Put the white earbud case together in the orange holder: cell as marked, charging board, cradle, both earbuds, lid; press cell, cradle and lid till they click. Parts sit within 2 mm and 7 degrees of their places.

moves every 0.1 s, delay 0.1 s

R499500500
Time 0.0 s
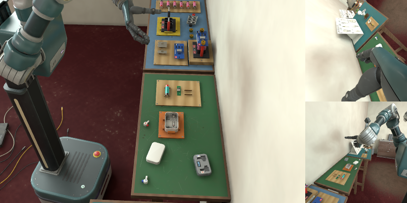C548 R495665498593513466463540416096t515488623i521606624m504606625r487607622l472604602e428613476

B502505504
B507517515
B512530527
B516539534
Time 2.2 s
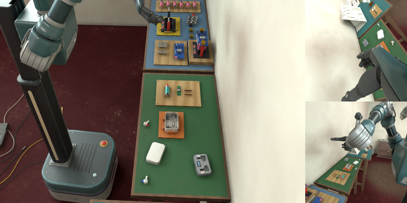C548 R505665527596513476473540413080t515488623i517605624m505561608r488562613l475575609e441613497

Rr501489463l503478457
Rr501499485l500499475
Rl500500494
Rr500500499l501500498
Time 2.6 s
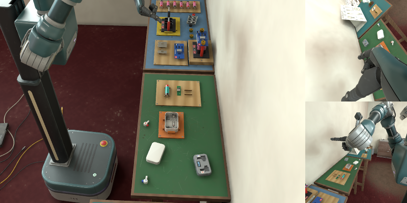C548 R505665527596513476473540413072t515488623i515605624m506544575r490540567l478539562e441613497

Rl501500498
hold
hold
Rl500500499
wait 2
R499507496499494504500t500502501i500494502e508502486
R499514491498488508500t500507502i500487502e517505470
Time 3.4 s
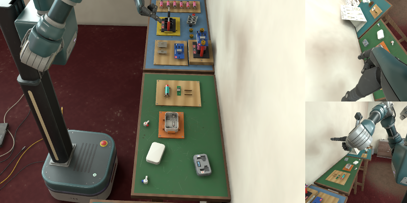C548 R505667526597517482476538411069t515489623i515602625m506544575r490540566l479539559e442613495

R501523484497481512500t500512501i500484501e527511450
R502529481497475514500t500513501i500489500e530519436
R502534478496471516500i500491500e521518433
R502535478494469516500i500488500e508514436
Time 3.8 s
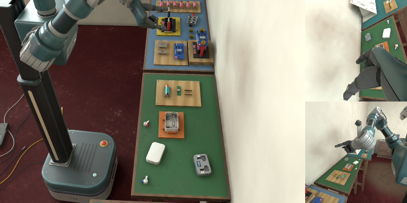C548 R507679520593534511500531405048t515502626i515587626m506544575r490540566l479539559e453620471

R502535479492469516500i500489500
R503536480490469515500t500502498i500489500
R504536481489468514500t500507499i500494500
R504536482488467513500t500510500i500494500
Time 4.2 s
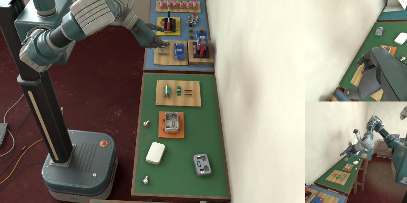C548 R508695512570557544539522411036t515507625i515573626m506544575r490540566l479539559e452627445

R505536482486467511500t500511500i500496500e487520454
R505537483485467510500t500511500
R505538485484467508500t500511500e492528463
R506539486483467506500t500502500i500495499m500500499e497540463
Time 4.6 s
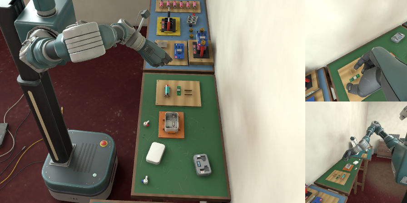C548 R509712505535575556575513435021t515520625i515570626m506544575r490540566l479539559e448637427

R506543487483467505500t501510498i502486497m500500497r500501498l500501498e501542470
R505547490483467503500t500503500i500501500m499500500r501500500l500501500e504541478
R503549496485470501500i499505501m500500501r500500501l500500501e509545486
R502548501487475499500r500500501e511541492
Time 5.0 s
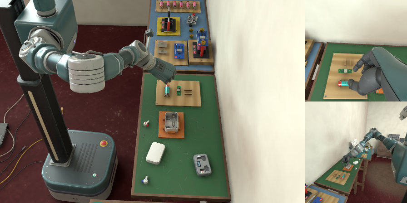C548 R511735500504590544598506479015t516525625i515568625m506544574r490540566l479539560e451655417

R501541504491481498500e511532499
R500532507495487497500e508529499
R499522507498492497500e504526497
R499515506499495498500e503517498
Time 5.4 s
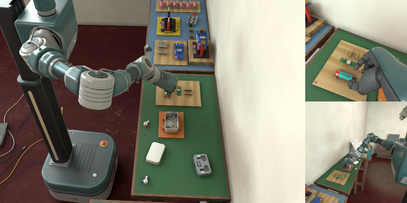C548 R511748502500593538600501497016t515525625i515568626m506544574r490540566l478539560e455668417

R499507504500497498500e501507499
R499502502e500502500
Re499501499
hold
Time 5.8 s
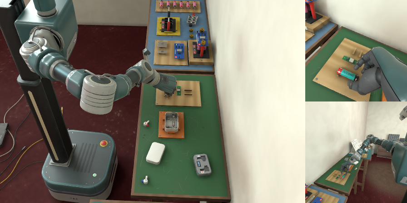C548 R511749502501593538600500499016t515525625i515568626m506544574r490540566l478539560e455670417

hold
hold
hold
R499499502
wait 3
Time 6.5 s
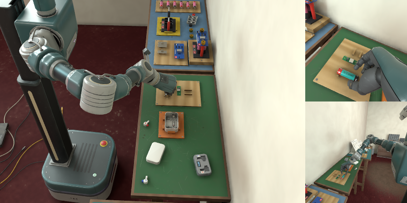C548 R511749503501593538600500498016t515525625i515568626m506544574r490540566l478539560e455670417

R501505504500502500500
R502511507500503500500
R501514508500503500500
R500513508
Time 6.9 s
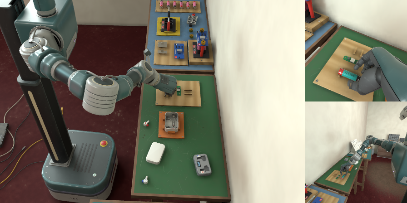C548 R512753505502593538600500495016t515525625i515568626m506544574r490540566l478539560e457673419

R500510506
R500508504
R499504503
hold
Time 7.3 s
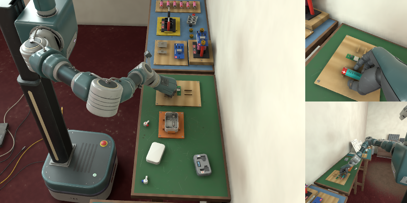C548 R512756506502593538600500495016t515525625i515568626m506544574r490540566l478539560e459677420

hold
Rt500505500i500496500
Rt500507500i500494500
Ri500494500
Rt499506500i500494500
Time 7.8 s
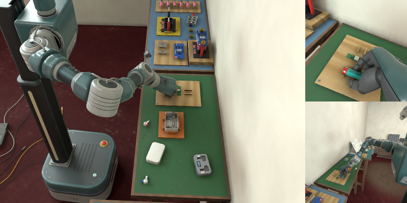C548 R512756506502593538600500495009t516529625i515564626m506544574r490540566l478539560e459677420

Rt499505500i501493500
Rt499502499i500497499
Rt500508497i501492497m500500499r500500499l501500499
Rt501514495i503486495m500500497r500500497l501500497
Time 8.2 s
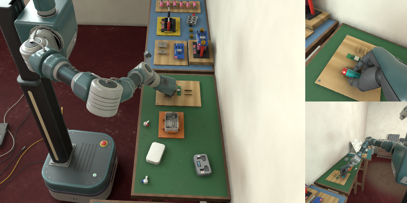C548 R512756506502593538600500495005t516532625i515561626m506544574r490540566l479539560e459677420

Ri502488496
Rt500508498i501492498m500500497r500500497l501500497
Rm500500497r500500497
Rm500500497r500500497l500500498
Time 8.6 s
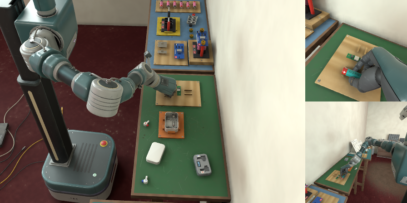C548 R512756506502593538600500495005t516532624i516561626m507544570r490540562l479539556e459677420

Rm500500497r500500497l500500498
R499499501
R499496501m500500497r500501497l500501498
R499490501499501500500
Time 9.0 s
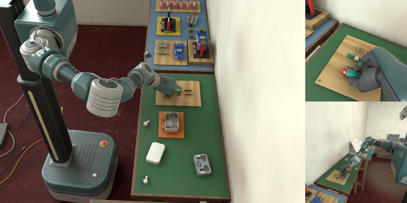C548 R512756506502593538600500495005t516532624i515561626m507544567r490540559l479539554e459676420

R499481499500504500500m500500497
R499475496500509500500m500501498r499501499l500501499
R499475491501519500500e497489498
R499479487501529499500e502493503
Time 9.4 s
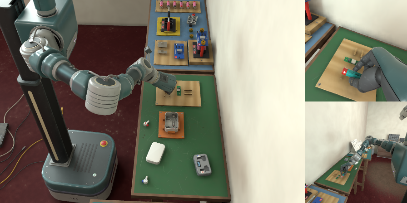C548 R512748505506593537599500485005t515532624i515561626m507545564r490541557l478541552e457671419

R498487485501533499500t501509498i501491497r500501499e506499507
R498493485501534499500t501511497i502489496m500500499l500501499e510503512
R498497484501535499500t501513496i502488495r500501499
R498498485501535499500t501515495i502487495
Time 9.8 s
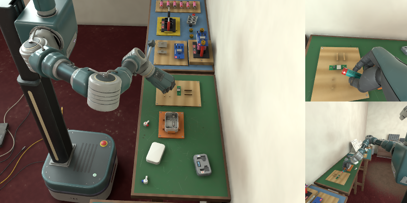C548 R512743497524591532580500440005t515532625i516560625m507545564r490542557l478542551e461672423

R498499485500535499500t502516495i502485495
R499500486500535499500t502517494i503483494
R499501486500535498500
R499501486500535498500e513503520
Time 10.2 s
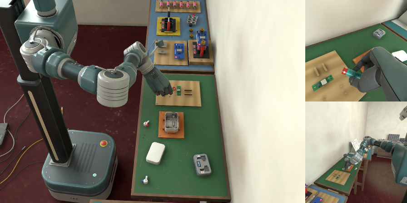C548 R513743490539591517540500408004t516533624i516560625m507545563r490543556l478542551e467676431

R500500486500535499500e513489523
R500499486499535499500e512479525
R500500486499535498500e511478528
R501500485499534498500e508479525
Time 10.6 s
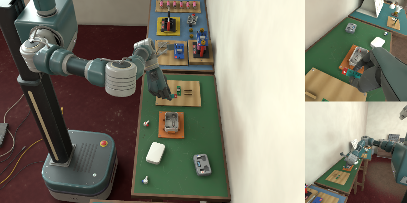C548 R513743482544590495489500401004t516533624i516560625m507545563r490543556l478542551e472669442

R502499485499534498500e506485521
R501499485499535499500e505489519
R501499485499535499500e505499514
R502499486499534499500
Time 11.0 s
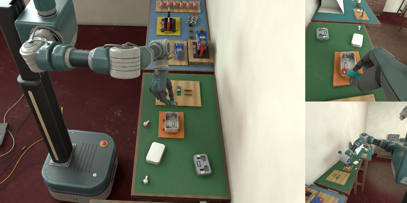C548 R514743474536588470436500423004t516533624i516560625m507545563r490543556l478542551e474665450

R502501485499534499500t502514496i502485495
R502501485499534499500t501509498i501490497m500500499r500501499
R502502484498534499500t501508498i501491498
R502503484498533499500
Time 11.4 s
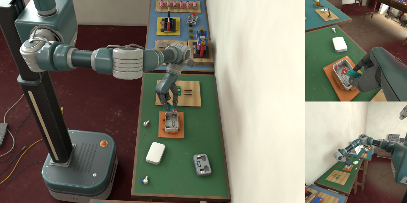C548 R514743467520588456409500459005t516532624i515560625m507545563r490543556l478542551e475672451

R502505486498529499500m500500501
R502507489499524499500t502511497i502489496
R501509494499516499500t502512496i502487495
R500508497499508500500t502511497i502490496
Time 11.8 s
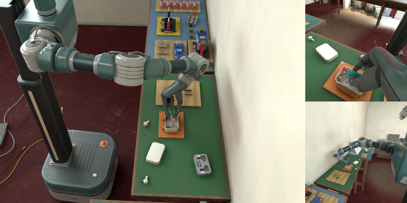C548 R515746461501587450400500499005t516532625i516560626m507545563r490543556l478542551e476678452

R499505500500503500500t500509497i501492497m500500499
Rt500508498i501493498
Ri501492498m499500500r500500501
Rm500500501
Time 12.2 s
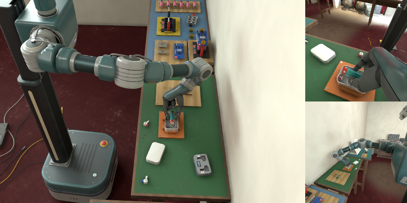C548 R515748461498587450400500504005t516533624i515561625m507545562r490543556l478542551e476680452

hold
R500501500500499500500
R500503500500497500500
R500506501
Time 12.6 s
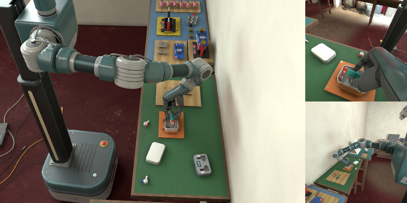C548 R516749460499587450400500502005t516532624i515561626m507545563r490543556l478542551e476680452

R499506501
R499506501
R499504501
R499503502
